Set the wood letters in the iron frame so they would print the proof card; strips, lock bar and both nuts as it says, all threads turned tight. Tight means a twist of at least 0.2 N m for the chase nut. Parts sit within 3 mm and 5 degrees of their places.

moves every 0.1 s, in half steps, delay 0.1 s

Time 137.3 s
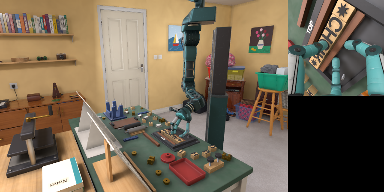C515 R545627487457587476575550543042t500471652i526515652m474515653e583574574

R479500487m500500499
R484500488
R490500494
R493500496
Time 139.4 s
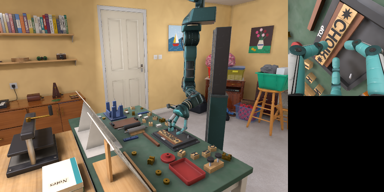C515 R542620485458588476576548544039t500472652i525514652m476514652e584574572

R407490487522508466500t500502500i497498499m503498500
R386500487523504459500t500498501i502501501m497502502
R379506492523498456500
R399514496519494463500
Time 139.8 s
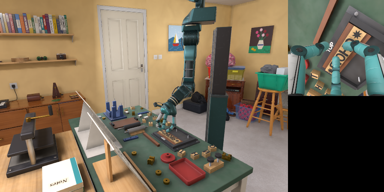C515 R521618483483598493587518546034t500474652i522513652m479512652e573572551

R429524501513496474500
R468518503506498487500
R493506502
R504500501500500500500
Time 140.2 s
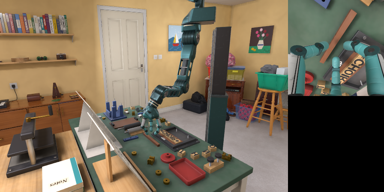C515 R509622483500600500587500549036t500473652i523513652m477513653e564568544

hold
hold
hold
hold
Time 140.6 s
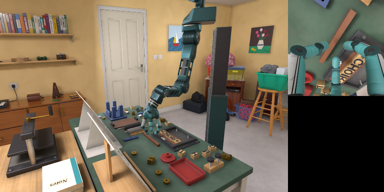C515 R509622483500600500587499549036t500473652i523513652m477513653e564568544

R500500497
hold
R499500499
hold
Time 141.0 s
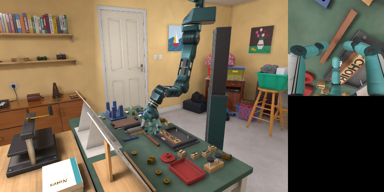C515 R509622483500600500587499549036t500473652i523513652m477513653e564568544

hold
R500500500
R500508500
R501524499
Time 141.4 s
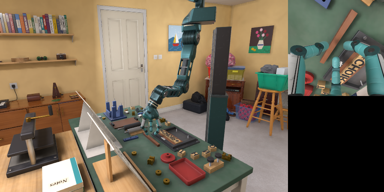C515 R509622483500600500587500549036t500473652i523513652m477513653e564568544

R500534500
R500536500
R500530500
R501522501
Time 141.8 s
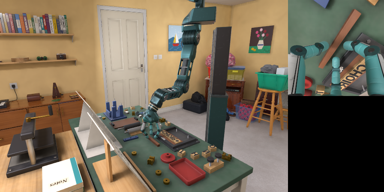C515 R509628483500600500587499549036t500473652i523513652m477513653e564568544

R501514501
hold
hold
hold
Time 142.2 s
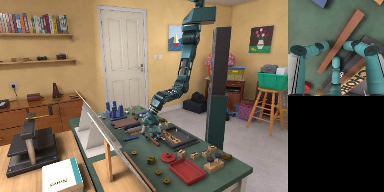C515 R509631483500600500587500549036t500473652i523513652m477513653e564568544

Rt500505500i496498500m505497500
Rt500510500i491495500m509495500
R500500500t500502499i497498499m504498498
Rt500505498i492495497m508495496
Rt500499500i498499500m501500500
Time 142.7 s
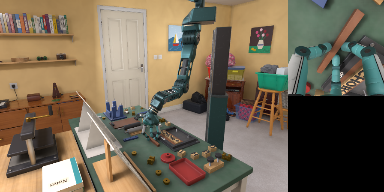C515 R509631483500600500587499549023t500479651i517510651m483510651e564568544

Rt500498501i498499501m498501501
Ri499499502m496502502
Rt500501500i499500500m501499500
Rt500505498i495497497m506496497
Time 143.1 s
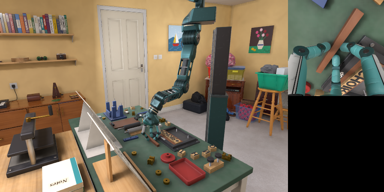C515 R509631483500600500587500549024t500477652i515509653m482510652e564568544

Rt500509497i492495495m511494495
Rt500509497i491495495m510494495
Ri493496497m507496497
Rt500509496i496497498m503498499
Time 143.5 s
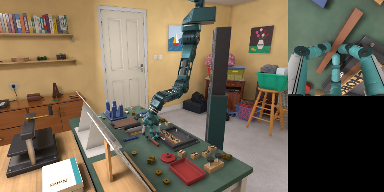C515 R509631483500600500587500549013t500479652i510506649m489506649e564568544

Rt500510496i498498499
Ri498498499
Ri498497499m502498499
Ri498497499m502497499
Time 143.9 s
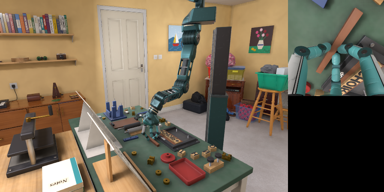C515 R509631483500600500587500549013t500479652i511506650m489506650e564568544

R500486500i498497498m502497499
R500462500i498496498m502497499
R510448501i498496499m501497499
R529448507500502503500i499496499m501497499
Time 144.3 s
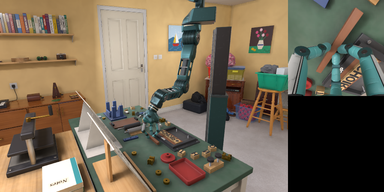C515 R510625483500600500587500549013t500479652i511506650m489506650e565568544

R557458511i499496499m501496499
R586464515i499495498m501496499
R604476518t500510495i499495498m501496499
R613490520i500495499m501496499
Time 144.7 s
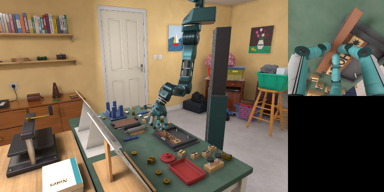C515 R526617486498600500588501548013t500479652i511506650m489506650e573572551

R616502523500498497500i500495499m500496499
R615510527498498496500i500495499m500496499
R598518525498498496500i500495499m500496499
R573530520501498499500i500495499m500496499
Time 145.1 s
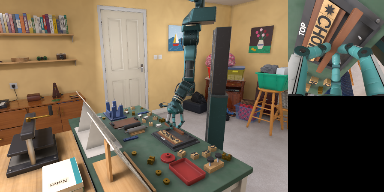C515 R547618490499600499587501549014t500479652i511506650m489506650e580574560

R546528511504498498500i500495499m500496500
R520516504i500495499m499496500
Ri501495499m499496499
Ri501495499m499496499
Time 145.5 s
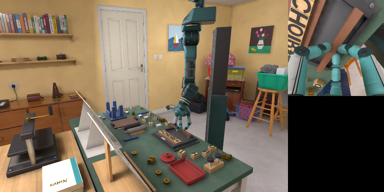C515 R555622492500600501587500550014t500479652i511506650m489506650e583574565

Ri501495499m499495499
Ri500495499m499495499
R501500501497500500500i500495500m499495500
R504504501492500501500i500495500m499495500
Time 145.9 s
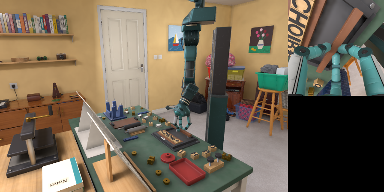C515 R555622492500600500587500550014t500479652i511506650m489506650e583574565

R507510501486500501500i500495499m499495500
R506516502487500499500i500495498m499495499
R502516504i500495498m499495499
R496512507496500499500i500495499m499495499
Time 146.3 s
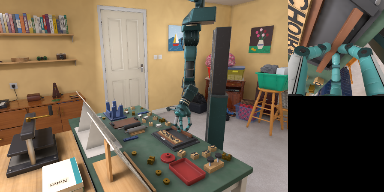C515 R556625492500600493587503550014t500479652i511506650m489506650e583574569

R493506507i500495499m499495499
R496504504503500503500i500495500m499495500
R500506500507500504500i500495499m499495499
R501512499509500505500i500495499m499495499
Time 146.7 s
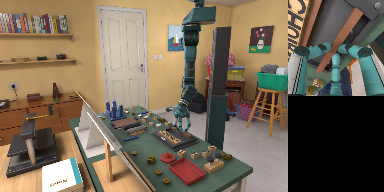C515 R556626493499600494587504550014t500479652i511506650m489507650e584574570

R501514499509500505500i500495499m499495500
R501512499i501495499m499495500
R501510499i501495499m499495500
Ri500495499m499495499
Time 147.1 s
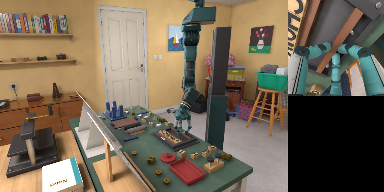C515 R556629493497600498587504550014t500479652i511506650m489507650e583574568

Ri500495499m499495499
Ri500495499m499495499
Ri500495499m499495499
Rt500508497i500496500m499496500
Rt500503499i500499500m500499500
Rt500499500i501500500m499500500
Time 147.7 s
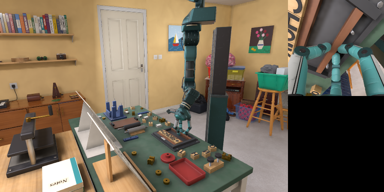C515 R556629493497600498587504550014t500479652i511506650m489507650e583574568

Rt500499500i501501500m499501500
Rt500499500i502501500m498501500
Rt500498499i503502500m497502500
Rt500497499i503502500m497502500
hold
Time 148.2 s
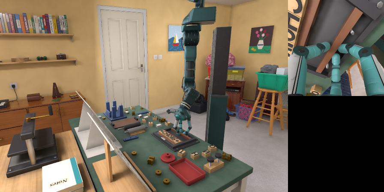C515 R556629493497600498587504550020t500476652i513508650m486508650e583574568

Rt500499500i505503501m495503501
Rt500501501i505503502m495503502
Ri505503502m495503502
Ri504502501
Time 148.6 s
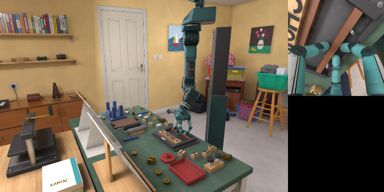C515 R556629493497600498587504550027t500475652i517510651m482510651e583574568

hold
Rm499501500
hold
R501496499
R500476500
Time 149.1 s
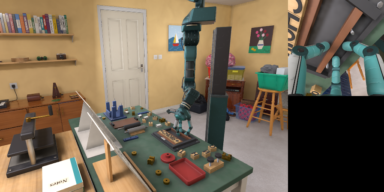C515 R556629493497600498587504550032t500476653i521512652m479512652e583574568

R497456503500502500500t500497500i503502500m497502500
R484452512498506506500t500491500i507504500m492504500
R466458526496512510500t500491500i508505500m492505500
R442470550494518516500t500493500
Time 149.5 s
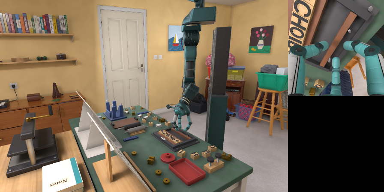C515 R554621494494600496588507547041t500470653i525514652m475514652e583574569

R423480565493524520500
R415490574493526523500
R413496577493528523500
R413500580496528523500
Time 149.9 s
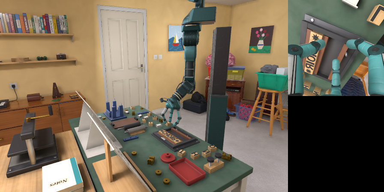C515 R537617508480598493593521531051t500466653i529517652m471517652e586574578

R414498579496528523500
R416498580497528524500
R420500578497528524500
R435504568497524519500
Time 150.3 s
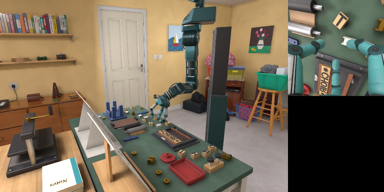C515 R517616527461592497592539508051t500466653i530517652m470517652e594573584

R452510551498518511500
R473508530499510507500
R489504509502504504500
hold
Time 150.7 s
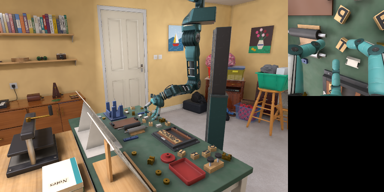C515 R510618535456590500590544500051t500466653i530517652m470517652e596572583

hold
R496516499500498500500
R490532499500496500500
R487536499500496500500
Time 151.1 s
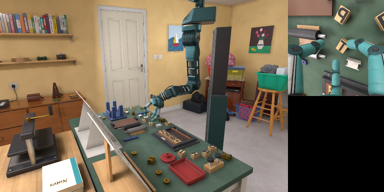C515 R509621534456590499590544501051t500466653i530517652m470517652e596573582

R490532499
R493526499
R494518500
hold
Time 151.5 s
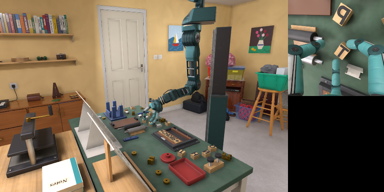C515 R507627534456590499590544502051t500466653i530517652m470517652e595573581

R499502499
hold
R500500500t500505500i496498500m504498500
hold
Rt500505500m504498500
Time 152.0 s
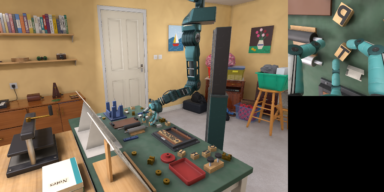C515 R507627534456590499590544502048t500468653i528516652m472516652e595573581

Rt500505500i496498500m504498500
Ri496498500m504498500
Rt500504499i496498499m504498499
Rt500507497i491495496m509495496
